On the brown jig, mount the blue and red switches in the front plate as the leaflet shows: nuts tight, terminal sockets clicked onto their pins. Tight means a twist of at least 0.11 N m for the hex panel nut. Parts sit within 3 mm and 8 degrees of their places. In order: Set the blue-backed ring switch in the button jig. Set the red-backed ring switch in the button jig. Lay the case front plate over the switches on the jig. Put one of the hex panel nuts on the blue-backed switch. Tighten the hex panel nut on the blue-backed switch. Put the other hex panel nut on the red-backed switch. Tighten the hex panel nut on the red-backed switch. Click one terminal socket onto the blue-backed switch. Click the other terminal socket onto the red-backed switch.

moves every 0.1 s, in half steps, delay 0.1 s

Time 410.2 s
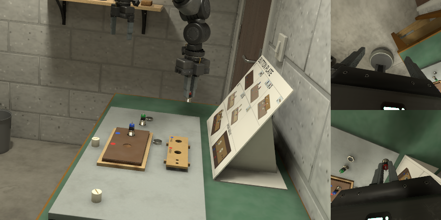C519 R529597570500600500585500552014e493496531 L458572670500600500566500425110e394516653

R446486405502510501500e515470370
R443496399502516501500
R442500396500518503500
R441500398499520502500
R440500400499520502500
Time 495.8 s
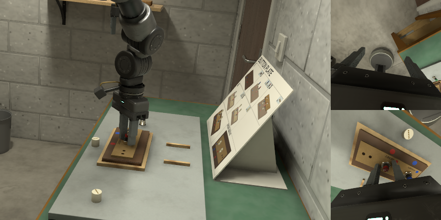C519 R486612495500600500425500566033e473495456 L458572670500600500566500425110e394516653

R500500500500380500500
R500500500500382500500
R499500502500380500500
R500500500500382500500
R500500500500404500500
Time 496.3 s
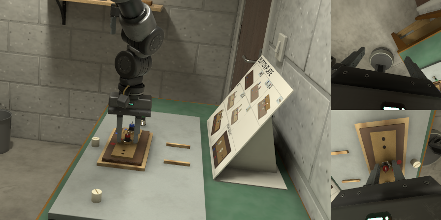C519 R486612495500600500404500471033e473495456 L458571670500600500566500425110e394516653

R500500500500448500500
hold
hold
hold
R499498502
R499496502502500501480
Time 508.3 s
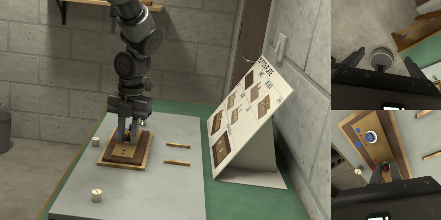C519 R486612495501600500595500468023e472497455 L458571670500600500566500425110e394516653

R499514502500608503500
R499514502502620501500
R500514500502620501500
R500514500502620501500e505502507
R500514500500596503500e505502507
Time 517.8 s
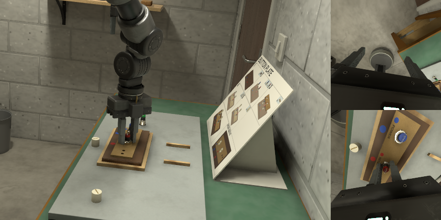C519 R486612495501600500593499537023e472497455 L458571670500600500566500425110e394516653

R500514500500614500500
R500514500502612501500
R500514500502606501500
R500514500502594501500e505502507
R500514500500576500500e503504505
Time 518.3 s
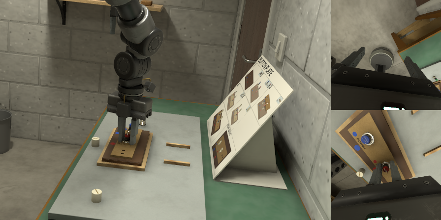C519 R486612495501600500587499451023e472497455 L458571670500600500566500425110e394516653

R500514500500558503500e503506505
R500514500500540503500
R500514500502522501500
hold
hold
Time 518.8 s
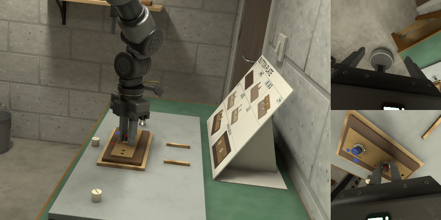C519 R486612495501600500569500428023e472497455 L458571670500600500566500425110e394516653

R500508500
R500502500499502502513
hold
R500500500
hold
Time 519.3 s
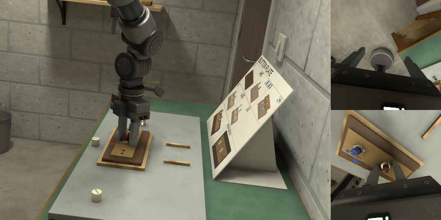C519 R487613495500600500569500428036e472497456 L458572670500600500566500425110e394516653

R497494500
R497474500
R497450500500502500504
R483438502500506500500
R461444507500516500500
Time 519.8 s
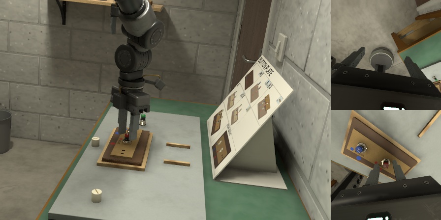C519 R485605495500600500568500426041e470493452 L458572670500600500566500425110e394516653

R433464513500540500500
R416484517500562500500
R412506516500566500500
R425518513502554501500
R451532509502532501500
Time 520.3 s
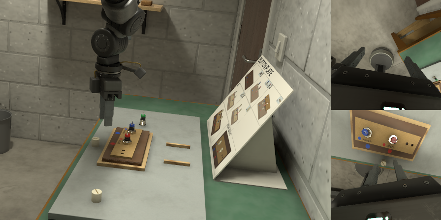C519 R467601498501600500531500405040e469492451 L458571670500600500566500425110e394516653

R476538504
R494528501
R500512500
hold
hold
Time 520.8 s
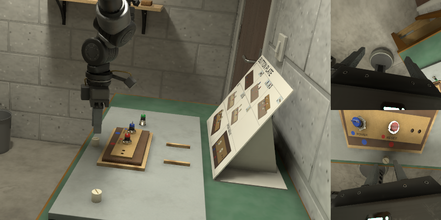C519 R464607499500600500526500403040e469495452 L458571670500600500566500425110e394516653

R497514500
R500530500
R500542500
R500542500
R497538500
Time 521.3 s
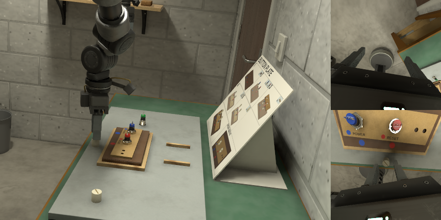C519 R464614499500600500526500403040e470499454 L458572670500600500566500425110e394516653

R498530499500500500460
R500518500
hold
hold
R499500502
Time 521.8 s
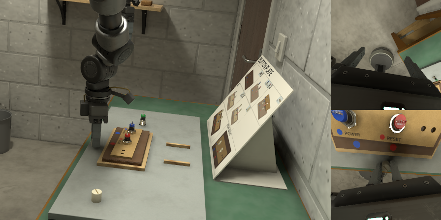C519 R464618499500600500526500403021e471502456 L458571670500600500566500425110e394516653

hold
R497496500
R500472500
R500444500
R504422501
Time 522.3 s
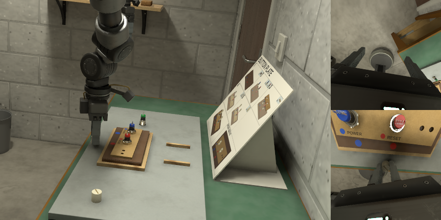C519 R464613499500600500526500403021e470499454 L458572670500600500566500425110e394516653

R506418505498498499500
R520430514500488500500
R535448523500472500500
R553470533499448502500
R567484541497428500500
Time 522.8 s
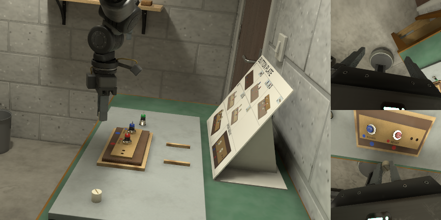C519 R470598503500600500543500410021e470492452 L458571670500600500566500425110e394516653

R571490545500418500500e528516538
R569490546500420500500
R559490538500438500500
R544492531498462499500
R527496517500482497500
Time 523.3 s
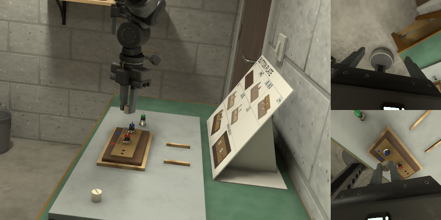C519 R486595512500600500585500447021e476496461 L458572670500600500566500425110e394516653

hold
hold
hold
hold
R500516500499504502500
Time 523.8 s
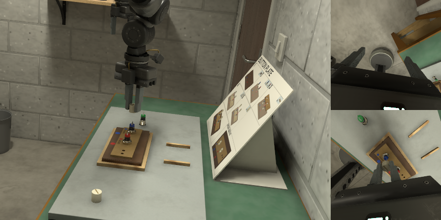C519 R487595513501600500586499449021e477496461 L458571670500600500566500425110e394516653

R500532500499506502500
R500536500
R500528500500502500500
R500520500
R498516499
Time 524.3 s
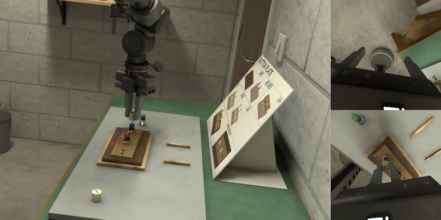C519 R487602513500600499585500447021e477500463 L458572670500600500566500425110e394516653

R500512500
R500512500
R500512500
R498514499
R500516500
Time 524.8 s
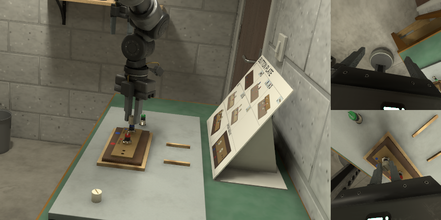C519 R487605513500600499585500447021e477501464 L458571670500600500566500425110e394516653

R500516500
R500516500
hold
hold
R498514499501500498500
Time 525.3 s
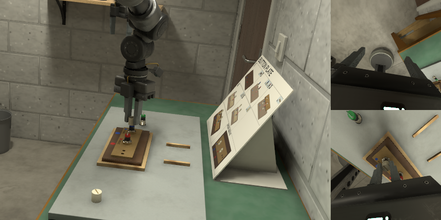C519 R487605513501600499585499447021e477501464 L458571670500600500566500425110e394516653

R498512499501502493500
R498510499500502490500
R497506500498500490500
R499506502498500499500
R500506500501500508500
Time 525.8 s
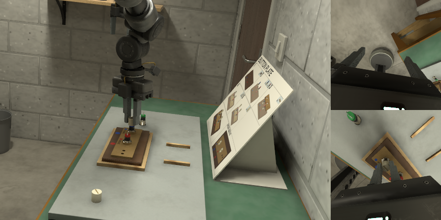C519 R487605513507600499584494446020e477501464 L458571670500600500566500425110e394516653

R500506500503500515500
R500506500503500518500
R500506500502500517500
R500506500501500514500
R499506502501500506500
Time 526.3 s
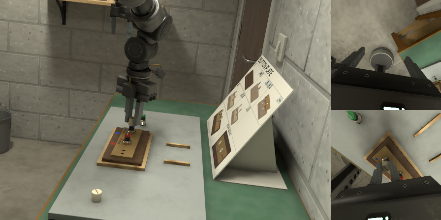C519 R488605513494600501584505446020e478501465 L458571670500600500566500425110e394516653

R497506500501500496500
R497506500499500489500
R497506500499500489500
R497510500
R498514499
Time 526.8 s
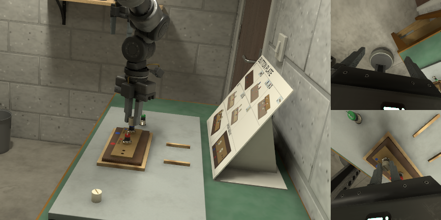C519 R488605513500600500584500446020e477501464 L458571670500600500566500425110e394516653

hold
hold
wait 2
R500504500
R500500500500500500516
hold
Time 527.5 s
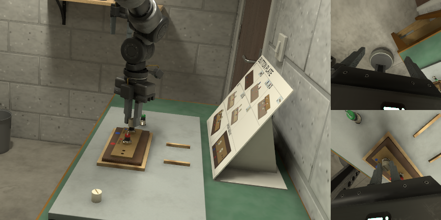C519 R487606513500600500584500446020e477502464 L458571670500600500566500425110e394516653

hold
hold
R498494499500500500504
R498470493
R496448479500498500500
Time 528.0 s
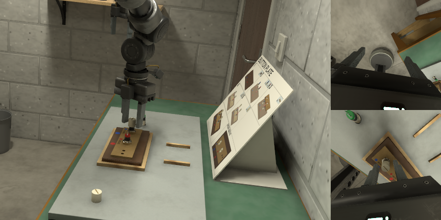C519 R487606513500600500584500446040e477501463 L458571670500600500566500425110e394516653

R491450444500492500500
R486468409500482500500
R482486385499470502500
R483496378500460500500
R483500378500454500500
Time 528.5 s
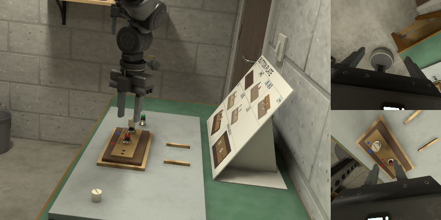C519 R485597495500600500591500459040e468487449 L458571670500600500566500425110e394516653

R483500378500452500500
R483498381500450500500e453448457
R485498379500450500500
R485500379500452500500
R482500377500452500500
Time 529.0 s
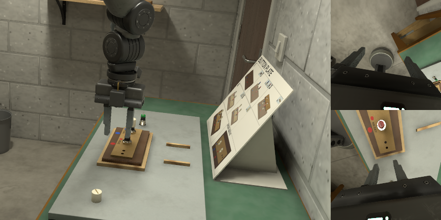C519 R481597465500600500600500499040e457475440 L458571670500600500566500425110e394516653

R483500378500454500500
R485500382500460500500
R486512396500472500500
R487528415501484498500
R492544447500492500500
